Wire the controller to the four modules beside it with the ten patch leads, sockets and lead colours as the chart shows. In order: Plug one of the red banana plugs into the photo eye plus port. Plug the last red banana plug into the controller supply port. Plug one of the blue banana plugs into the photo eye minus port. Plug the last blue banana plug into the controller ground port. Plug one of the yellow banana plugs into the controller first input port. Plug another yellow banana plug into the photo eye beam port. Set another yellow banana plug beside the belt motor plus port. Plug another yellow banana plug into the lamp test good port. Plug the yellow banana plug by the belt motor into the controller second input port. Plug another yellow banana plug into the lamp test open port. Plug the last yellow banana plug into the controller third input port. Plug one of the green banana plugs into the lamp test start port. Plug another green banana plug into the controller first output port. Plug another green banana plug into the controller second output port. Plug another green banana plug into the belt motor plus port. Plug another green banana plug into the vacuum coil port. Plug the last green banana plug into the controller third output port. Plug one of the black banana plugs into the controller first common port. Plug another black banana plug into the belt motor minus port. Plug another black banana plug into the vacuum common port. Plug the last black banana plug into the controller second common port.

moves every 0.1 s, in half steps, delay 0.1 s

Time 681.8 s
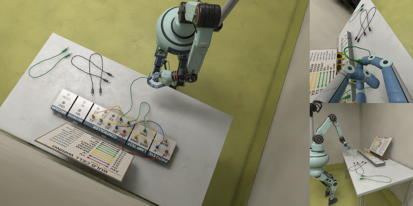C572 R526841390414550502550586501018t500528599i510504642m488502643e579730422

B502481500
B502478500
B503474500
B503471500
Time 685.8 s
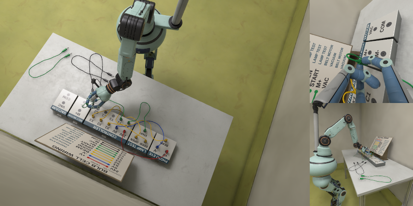C572 R440852355421544457535589529018t500528599i510504642m488502642e499743410

hold
hold
R500478500
R499456499
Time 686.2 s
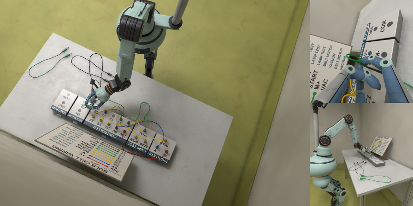C572 R440852354421544457535589529018t500528599i510504642m488502642e498743410

R500444500
R500442500
R499444499
R499452499
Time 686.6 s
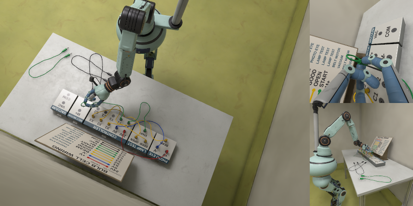C572 R440841354421544457535589529018t500528599i510504642m488502642e500736417

R500472500
hold
hold
hold
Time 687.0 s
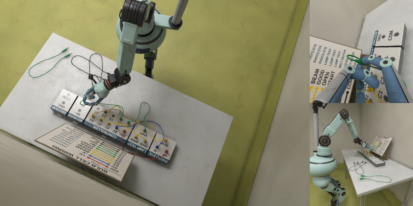C572 R440835354421544457535589529018t500528599i510504642m488502642e501731421

R475504506500496500500
R446508512503490500500
R424518515506486497500
R418528515504484496500
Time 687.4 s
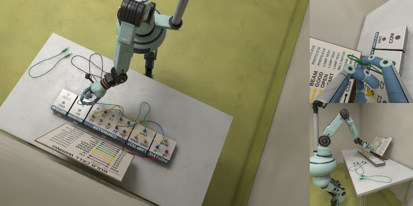C572 R432836356424545454533589532018t500528599i510504641m488502642e495732422

R442548502503488497500
R477566486501492499500
R511564474
R531550471
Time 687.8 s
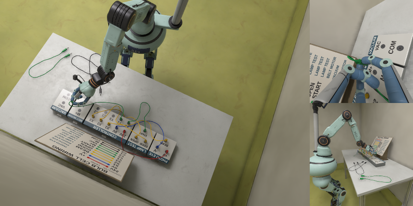C572 R422846355428548449533587536018t500528599i509504641m488502642e487738419

R528540480
R518534490
R508520497
R501506499
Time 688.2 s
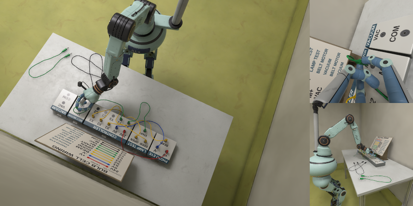C572 R427856351428547449532588536018t500528599i509504641m488502642e488746411

hold
R500500500
hold
hold
hold
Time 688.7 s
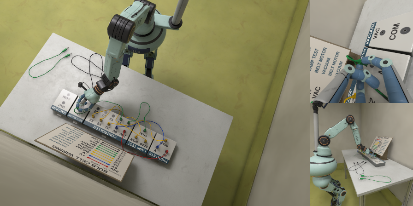C572 R427856350428547449532588536018t500528599i509504641m488502642e488746411

R501502501
R501504501
R500506500
R500508500
R500510500
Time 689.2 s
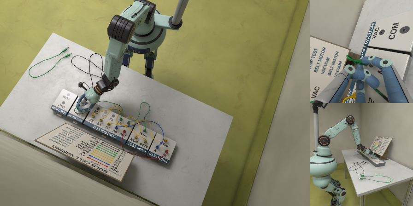C572 R427857351428547449532588536018t500528599i509504641m488502642e488747410

R500510500
R500510500
hold
hold
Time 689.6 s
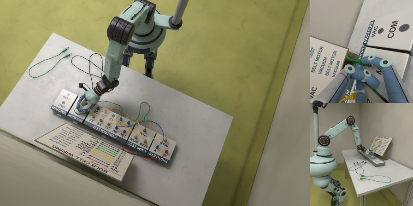C572 R427859351428547449532588536018t500528599i509503641m488502642e487749409

R500502500
hold
hold
R501504501499500501500
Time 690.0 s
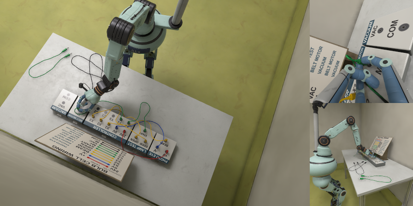C572 R427860351428547449532588536017t500528599i510503641m488501642e487749409

R501506501496502501500
R500510500
R500512500
hold
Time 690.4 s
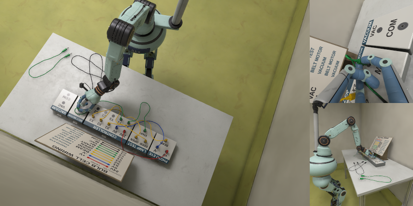C572 R427861351428546449532588534017t500528599i510502641m488501642e487751408

hold
hold
Rt500500502i506504499m494504499
Rt500500503
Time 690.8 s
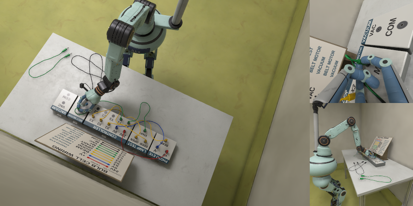C572 R428861351427546449532589534017t500528599i510502641m488500642e487751408

Rt500500502i506503499m494503499
Rt500500498i509506503m493506501
Ri503504504m498505504
Ri498502503m503503503
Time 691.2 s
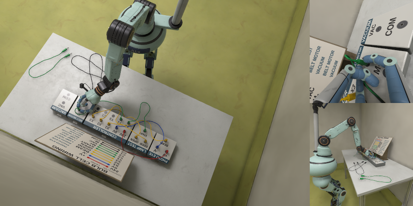C572 R428862351428546449532588534027t500528601i517506640m481505641e487751408

Ri496500502
Ri498500502m503501502
Rt500500501i500501503m500501503
Rm500501502
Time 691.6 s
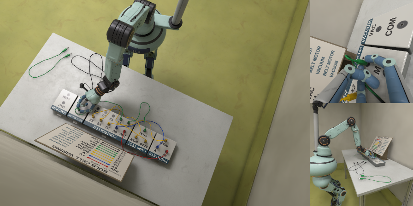C572 R428862351428546449532588534028t500528600i516509646m483509646e487751408

Rt500500502
Rt500500502
R500496500499500499500t500500502
R499476499493504493500
R497458497490508487500
R499468499493506490500
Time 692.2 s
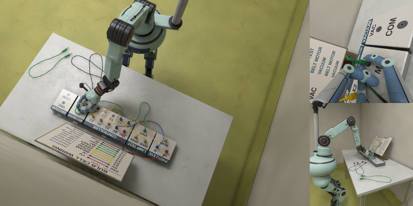C572 R427859351428546448534588532028t500528602i516510646m483509646e487749409

R500488500
hold
hold
Ri494496501m506497501
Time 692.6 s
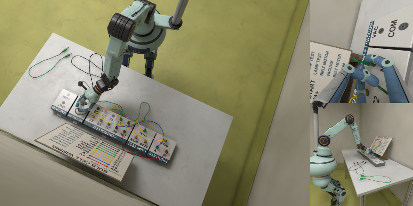C572 R427855351429548449539588528028t500528602i516510646m483509646e488745412

Ri493496500m507496500
Ri492495498m508495498
Ri491495497m509495497
Rm508496497
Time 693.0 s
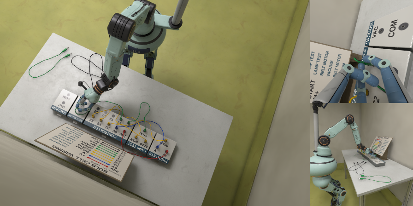C572 R427855351429548449539588528019t500528602i510506647m489506647e488745412

Ri490495496m510495496
Ri488495494m511495495
Ri487494492
Ri486495492
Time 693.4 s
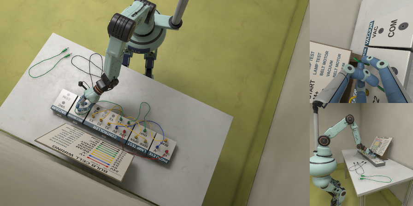C572 R427856351429548449539588528015t500528602i508504647m491504647e488745411

Ri485496492
Rt500500497i485497491
hold
hold
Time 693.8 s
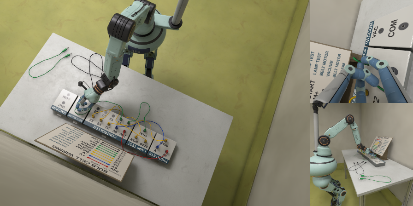C572 R427856351429548449539588528015t500528602i507503646m490503647e488745411

hold
R500498500
hold
hold
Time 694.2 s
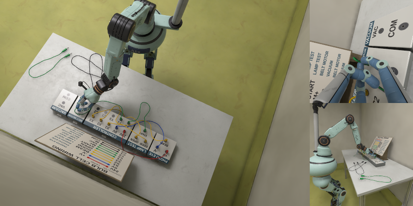C572 R427855351429548449539588528014t500528599i506503645m490503647e488745411

R501508501
R501518501
R503522500
R503524500
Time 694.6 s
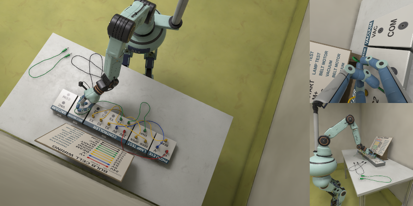C572 R427857351429547449539588527014t500528600i506500644m489500647e488746411

R500524500t500499499i498506502
R500524500i497511503
R501522501i497511504
R501520501t500500501i497511504
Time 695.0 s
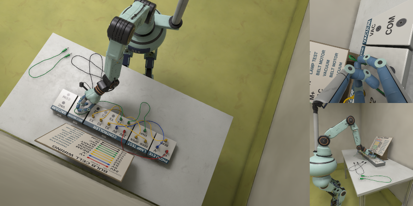C572 R428859351428547448538588527016t500527599i507493642m491494644e487749409

Ri498512504
Rt500501502
R500510500
hold
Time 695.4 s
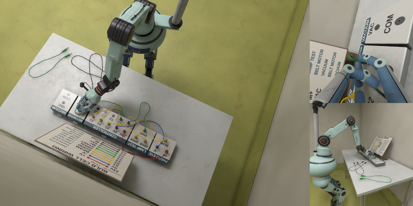C572 R428860351428547448538588527015t500528600i509494644m492495644e487749408

R497508500
R496492499
R496476499
R496480499t500499498i492506497
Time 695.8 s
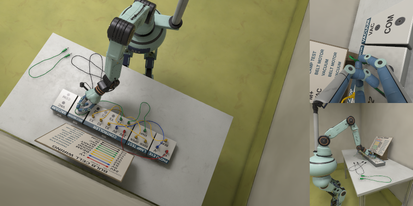C572 R428859351429547448539588527014t500528601i509498646m493498645e487748409

R496490499t500499499i489503495
R497498500500502500500i486500493
Rt500500501i484497492
Ri486496492
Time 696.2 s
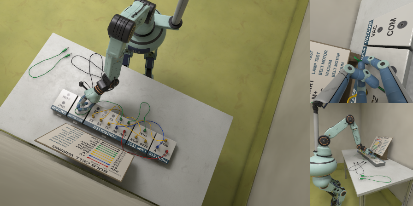C572 R428857351428548449539588527014t500527600i508507647m493504646e488746411

Rt500501502i502505499m494504500
Ri504507500
Ri505507500m494504500
Rt500499498i506504499m494504499
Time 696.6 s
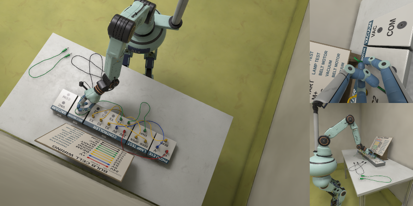C572 R428856351428548449539588527019t500528602i508510646m490506646e488746411

Ri508501499m493504499
Ri510500500m494503500
R500500500i509500502m496502501
Ri504500502
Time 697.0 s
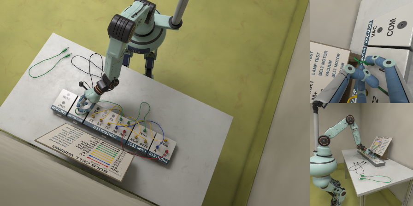C572 R428857351428548449539588527029t500527600i516512645m482510645e488746411

hold
Rt500501501i499500501
hold
Rt500501502
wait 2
Rt500500501
hold
R500502500
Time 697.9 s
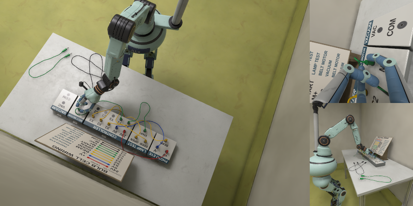C572 R428857351428548449539588527033t500529602i520512647m481511646e488746411

hold
hold
hold
R523484517501496499500
R544468532503496497500
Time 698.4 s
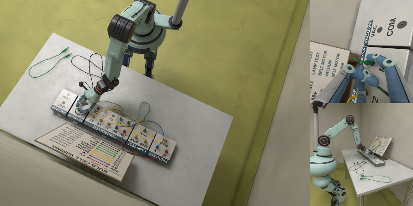C572 R428857351428548449539588527033t500529603i520512647m481511646e488746411

R551464536497504494500
R546470533490512490500
R527480532484520487500
R509490534480526486500
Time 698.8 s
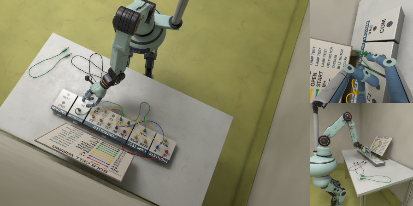C572 R438850358429550449544587524033t500528603i520512647m481511646e494738416

R496496533480530486500
R492498531480532489500
R489502531481532490500
R488504530481532490500
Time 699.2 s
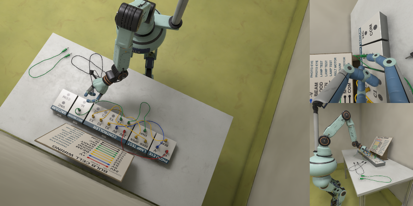C572 R438849365424550457555584500033t500529603i520512647m481511646e496735418

R488504530480532492500
R488504530479532493500
R488504527480532495500
R486502526480532495500
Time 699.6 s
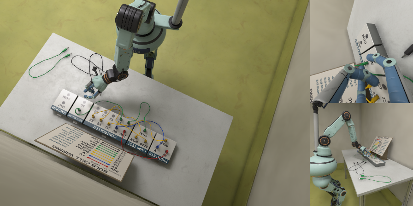C572 R435850373418549470557577471033t500528603i520512647m481511646e496737417

R486502526479532496500
R488504524479530496500
R488504524479530496500
R488502524477532497500
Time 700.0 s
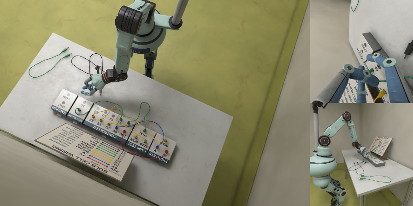C572 R432850379415548480551569449033t500529603i520512647m481511646e496738416

R488504524479532499500
R488504524479530499500
R488504524477530500500
R488502521479532502500
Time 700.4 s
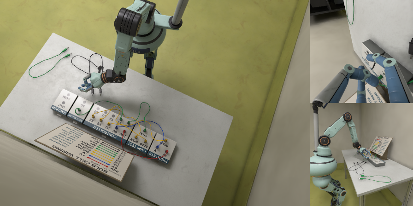C572 R429851384412548492538557427033t500528603i520512647m481511646e495739415

R488504521479532502500
R488504521477530503500
R488502521477530503500
R488502521477532503500
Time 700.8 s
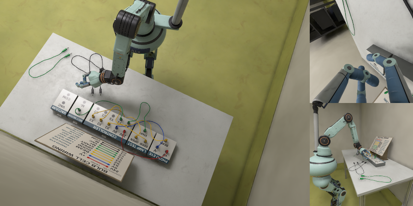C572 R426852390411546505518544412033t500528603i520512647m481511646e494741413

R488504521477532503500
R489504520477530506500
R489504520479530507500
R489502520477530506500
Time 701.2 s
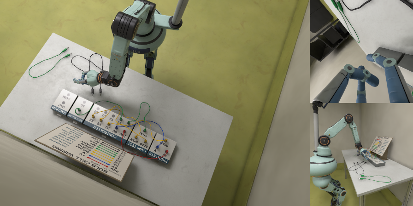C572 R424852395413546518495528404033t500529603i520512647m481511646e492743412

R489504520477530506500
R487504519479530507500
R487502519479530507500
R487502519479530507500
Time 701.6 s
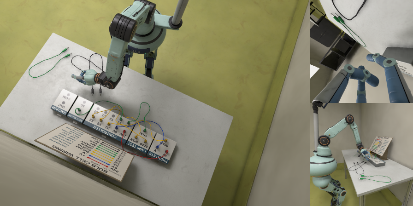C572 R421853400416545530472510405033t500528603i520512647m481511646e489745411

R489504520480530509500
R489504517480530509500
R489502517479530510500
R487502519479530510500
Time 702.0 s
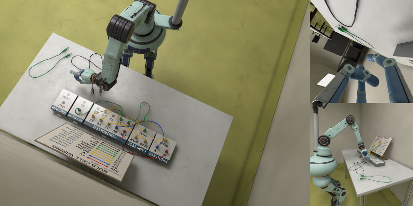C572 R419854404422546541450493414033t500529603i520512647m481511646e487747411

R487502519480532512500
R489502517482530510500
R493502510489516506500
hold
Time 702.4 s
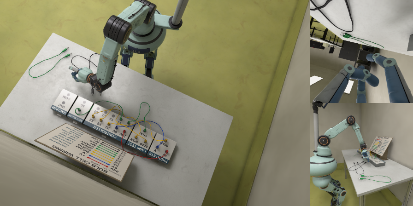C572 R417855408429547552433476430033t500528603i520512647m481511646e483749411

hold
R496502507493514504500
R490502516485528510500
R487502519480530512500
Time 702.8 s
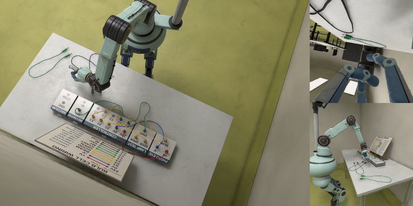C572 R416855409431548554429472435033t500529603i520512647m481511646e482749411

R487504519480530512500
R489504517482532513500
R489502517485532513500
R487502519483532512500
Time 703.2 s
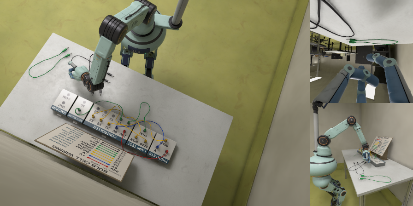C572 R414856414440550563420457458033t500528603i520512647m481511646e478751412

R489504520483532512500
R489502520485532513500
R489502517485532513500
R487504519485532513500
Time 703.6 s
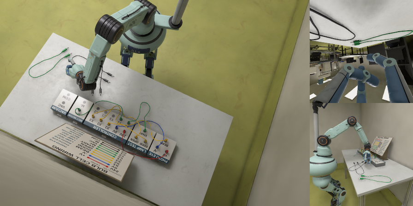C572 R412856418452553569418446485033t500528603i520512647m481511646e474752413

R487504519486532514500
R487502519486532514500
R487502519486532514500
R487502519486532514500
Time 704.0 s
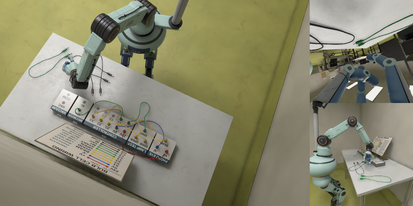C572 R409857422464557574423437511033t500529603i520512647m481511646e469753415

R489502520487534513500
R489504520487534513500
R489504520487534513500
R487502519487534513500
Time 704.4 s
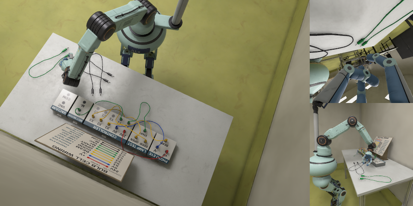C572 R407858427479562575438432539033t500528603i520512647m481511646e463755419

R488502521490534513500
R488504521490534513500
R487504519490534513500
R486502520490534513500
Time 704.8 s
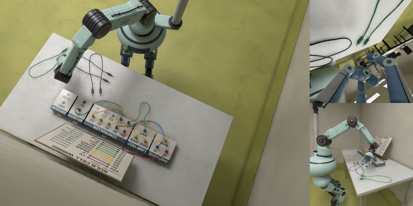C572 R405859431490566574455431556033t500529603i520512647m481511646e459755422

R488504521492534511500
R488504521492534511500
R488504521492536511500
R486502523493536513500
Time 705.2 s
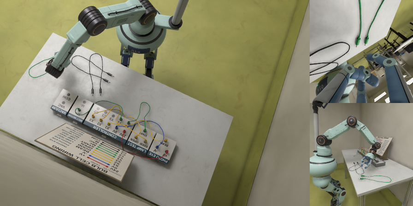C572 R402860436505572570482432571033t500528603i520512647m481511646e453757427

R486504523494536511500
R488504521493536510500
R488504524494536509500
R488504524494536509500
